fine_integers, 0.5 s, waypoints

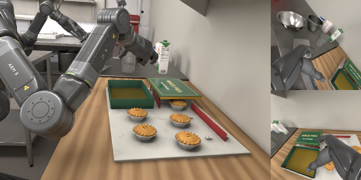R 460 -272 238, 22 71 -67, 93 -36 -8, 96, tips 15 -12 123, 23 106 124, 6 106 125, -10 40 66, -21 39 62. L 411 321 276, 47 -70 -53, -67 -68 29, 96, tips 15 12 123, 21 -106 124, 4 -106 125, -13 -107 122, -28 -104 102. Base. Camera 78 -942 375, 47 82 -33, 88 -48 7
46034,-27227,23772,-20666,-13574,-8483,9600,1509,-1232,12298,2324,10551,12430,588,10631,12534,-1015,4004,6625,-2101,3869,6151,41080,32111,27579,22163,-7162,10114,9600,1499,1198,12309,2112,-10564,12424,401,-10618,12530,-1257,-10690,12154,-2816,-10436,10223,0,0,0

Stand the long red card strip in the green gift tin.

57784,-35656,19312,-25670,-15768,-10484,9600,1492,-1200,12307,2311,10563,12425,594,10631,12533,-1053,3987,6618,-2098,3850,6010,41137,32105,27568,22164,-7173,10126,9600,1500,1194,12310,2112,-10562,12425,401,-10616,12531,-1257,-10692,12153,-2816,-10435,10224,-8,0,0
